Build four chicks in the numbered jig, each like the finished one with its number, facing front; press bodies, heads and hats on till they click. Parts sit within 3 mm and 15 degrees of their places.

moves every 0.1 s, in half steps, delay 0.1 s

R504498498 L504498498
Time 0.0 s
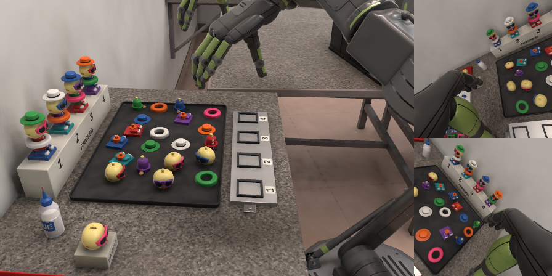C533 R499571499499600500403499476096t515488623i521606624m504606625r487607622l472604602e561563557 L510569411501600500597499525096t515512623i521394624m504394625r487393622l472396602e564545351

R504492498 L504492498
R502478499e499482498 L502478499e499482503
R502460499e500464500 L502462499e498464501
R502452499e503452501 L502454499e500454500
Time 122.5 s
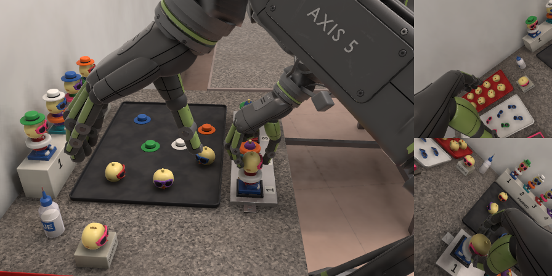C533 R521611408499600500400499495034t515522624i524571625m506571625r490543556l478542551e528545481 L481559340501600500600499493096t515512623i521394624m504394625r487393622l472396602e553541288

R503500501t500499500i500501500m500501500
Rt500497500i500503500m500503500
Rt500496500i500505500m500505500
R503496501t500491500i500509500m500509500r500500503l501498503
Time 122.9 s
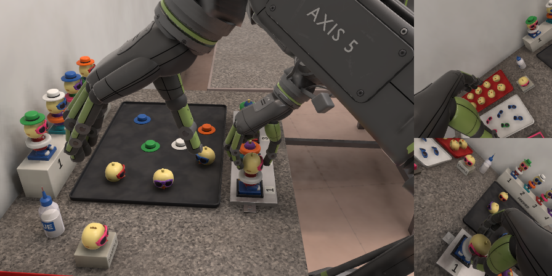C533 R522612408499600500400499495038t515519624i524573625m506573625r490543556l478542551e528545481 L481559340501600500600499493096t515512623i521394624m504394625r487393622l472396602e553541288

R501490502t500493500i500506500m500507500r500499504l500499503
R498468505500502500500t500496500m500504500r500498507l501498505
R495452512500506500500r500499504l500499503
R480460528500518500500t500501500r500500504l500500502e504472518 Le501500502
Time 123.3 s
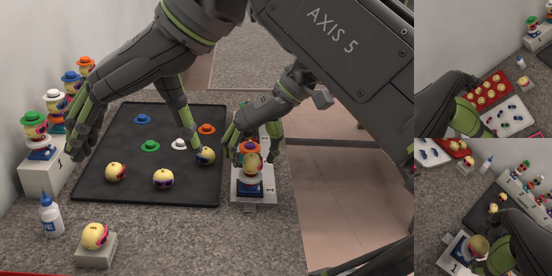C533 R521609408499600500400499496053t515512624i524581625m506581625r490541560l478541554e528544481 L481559340501600500600499493096t515512623i521394624m504394625r487393622l472396602e553541288

R466482544500530500500r500500502l501499503e506484526
R457498552499534498500m501499500r500500502l501499503e509496531
R457506554499536498500r500500502
R457512554500536500500r500500502l500500502
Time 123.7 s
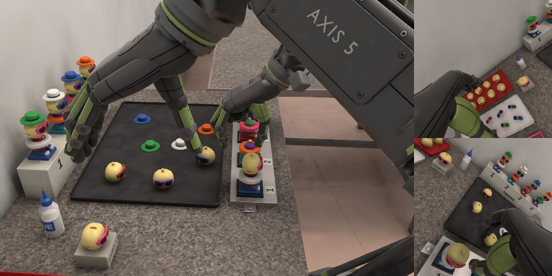C533 R515604416499600500401499514052t515513624i524581625m506581625r490541564l479539558e530540487 L481559340501600500600499493096t515512623i521394624m504394625r487393622l472396602e553542288

R458520551500536500500
R458526551500536500500r500499501
R458532551502534499500
R463536547502530499500
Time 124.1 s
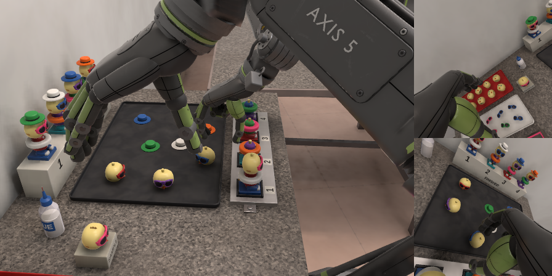C533 R505609427500600499409500541052t515513624i524581625m507580625r490541566l479539560e532544492 L481559340501600500600499493096t515512623i521394624m504394625r487393622l472396602e553541288

R470536539500526500500
R485522523501516502500
R497506508
hold
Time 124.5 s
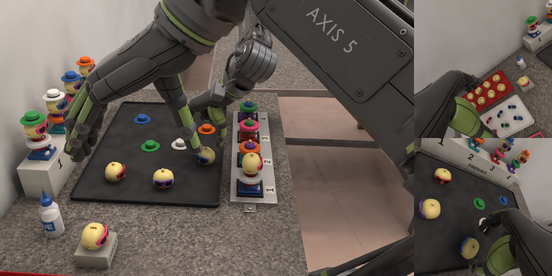C533 R498616435501600500418501557052t515513624i524581625m507580625r490540566l479539560e532548493 L481559340501600500600499493096t515512623i521394624m504394625r487393622l472396602e553541288

hold
R502520499e498506496
R500542500e497516490
R500544500
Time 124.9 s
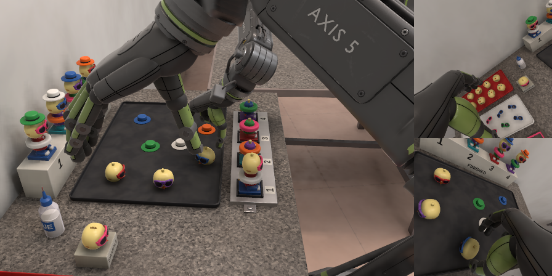C533 R498617435500600500418500557052t515513624i524581625m507580625r490540566l479539560e532549493 L481559340501600500600499493096t515512623i521394624m504394625r487393622l472396602e553541288

R503532501t500505500i500495500m500495500
R504518500
R503506501t500505500i500495500m500495500
Rt500504500i500495500m500495500
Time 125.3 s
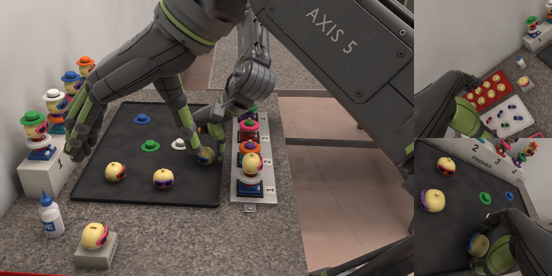C533 R498625434500600500418500557045t515516624i524577625m507577625r490540566l479539560e532553491 L481559340501600500600499493096t515512623i521394624m504394625r487393622l472396602e553541288

Rt500504500i500495500m500495500
Rt500504500i500495500m500495500
Rt501500500i500499500m500499500
Rt501512498i499495499m499495498r500500499l500500499
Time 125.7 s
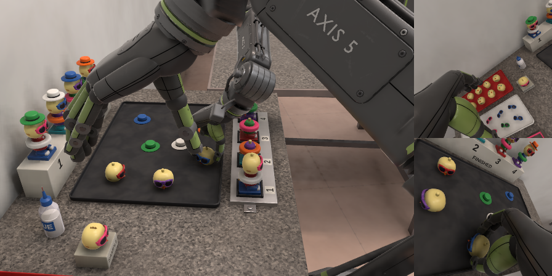C533 R498625434500600500418500557039t515518625i524573626m507572626r490540566l479539560e532553491 L481559340501600500600499493096t515512623i521394624m504394625r487393622l472396602e553541288

R502494504500498500500t502524494i498489497m499490496r500500497l501500497
R504470503500492500500t503533490i498484496m499486494
R507444501500484500500r500500497
R516434501500466500500i499484496m500485495r500500497l501500497
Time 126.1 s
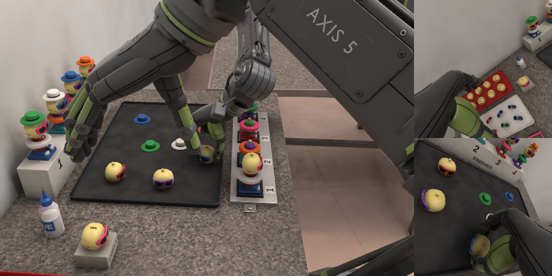C533 R498623435500600501416500555035t515521624i523572625m506571625r490540564l479539558e532552492 L481559340501600500600499493096t515512623i521394624m504394625r487393622l472396602e553541288

R523438502500446500500e520448550
R527450500498436501500r500500497e529450559
R527462500497434499500r500500497l500500498
R527472500499434498500
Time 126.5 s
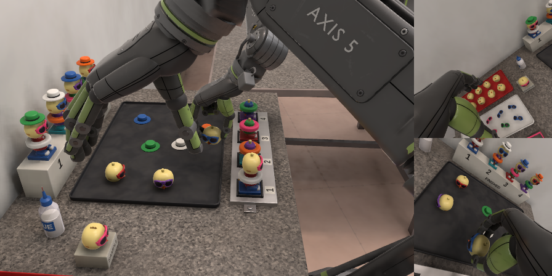C533 R502610434500600501403500522035t515521624i524572625m507571625r490540561l480539555e536542502 L481559340501600500600499493096t515512623i521394624m504394625r487393622l472396602e553541288

R528478502500434500500
R527484500500434500500m499484495r500501498l500501498
R527488500500432500500e538480541
R527488500498432501500e537476535
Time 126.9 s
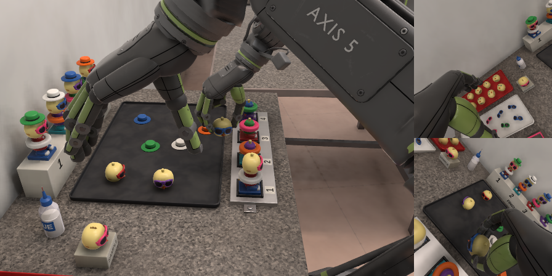C533 R508606434500600501404500473035t515521624i525572625m507571625r491540558l479539553e544537514 L481559340501600500600499493096t515512623i521394624m504394625r487393622l472396602e553541288

R528490502497434499500t503531490r499501499l500501499e534474533
R527492500499434498500
R527496500500434500500
R527500500500436500500r500502499l500501499
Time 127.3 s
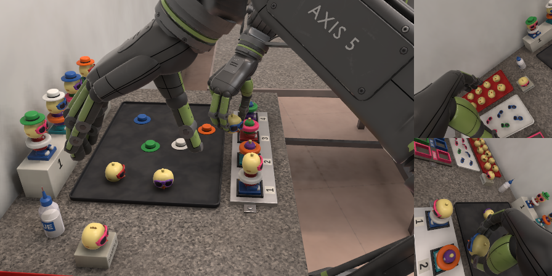C533 R513604434500600501428501430035t515521624i525572625m507571625r490541557l479541551e551531520 L481558340501600500600499493096t515512623i521394624m504394625r487393622l472396602e553541288

R524498499498438501500
R524498499498436501500e502516504
R524498499498436501500e502540508
R527500500500438500500
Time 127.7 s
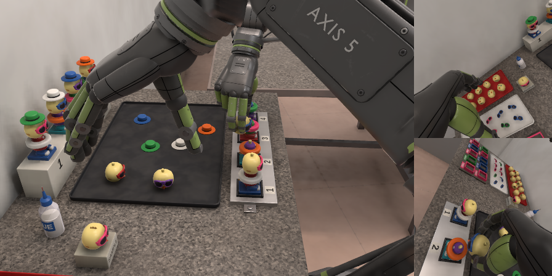C533 R518604433500600501468500405035t515521624i525572625m507571625r490543556l478542551e553530521 L481559340501600500600499493096t515512623i521394624m504394625r487393622l472396602e553541288

R524500499500442500500
R517500498498460501500
R509500500
R504498500500496500500
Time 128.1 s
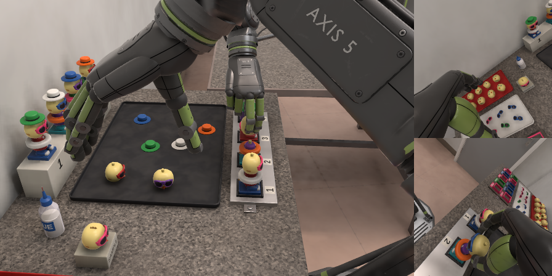C533 R523605433500600500507500400035t515521624i525572625m507571625r490543556l478542550e551537521 L481559340501600500600499493096t515512623i521394624m504394625r487393622l472396602e553542288

R503498501
hold
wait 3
R501500502
hold
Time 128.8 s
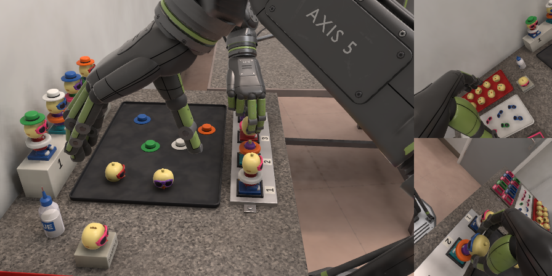C533 R523605433500600500508500400035t515521624i525572625m507571625r490543556l478542550e551537521 L481559340501600500600499493096t515512623i521394624m504394625r487393622l472396602e553542288

hold
R506508499501508502500
R508516498501514502500
R506518499
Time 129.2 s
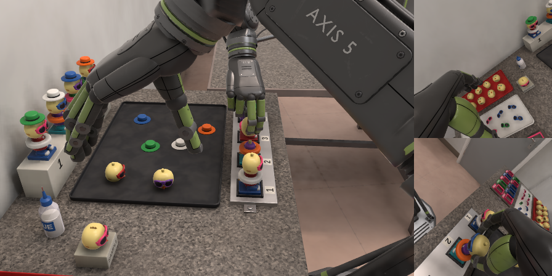C533 R523606433499600500506500400035t515521624i525572625m507571625r490543556l478542550e551537521 L481559340501600500600499493096t515512623i521394624m504394625r487393622l472396602e553542288

R504514500498504501500
R503514501
R501514502e496502497
R501508502
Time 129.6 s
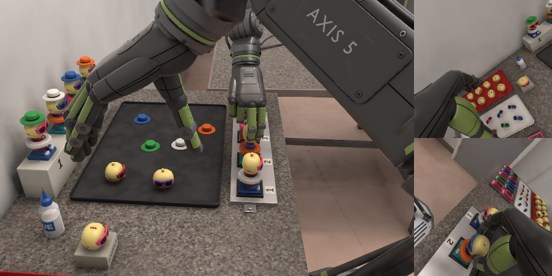C533 R524610433499600500501500400035t515521624i525572625m507571625r490543556l478542550e551538521 L481559340501600500600499493096t515512623i521394624m504394625r487393622l472396602e553542288

hold
hold
hold
R503498501
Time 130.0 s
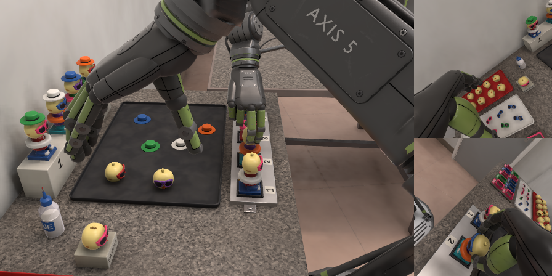C533 R524611433499600500502500400035t515521624i525572625m507571625r490543556l478542550e551538521 L481559340501600500600499493096t515512623i521394624m504394625r487393622l472396602e553542288

hold
R503502501
R503508501
R503514501500498500500
R503516501
R503518501
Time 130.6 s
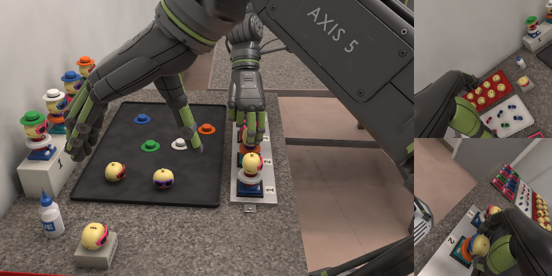C533 R524612433499600500502500400035t515521624i524572625m507571625r490543556l478542550e551539521 L481559340501600500600499493096t515512623i521394624m504394625r487393622l472396602e553542288

hold
R504512503
R504504503
R504498503
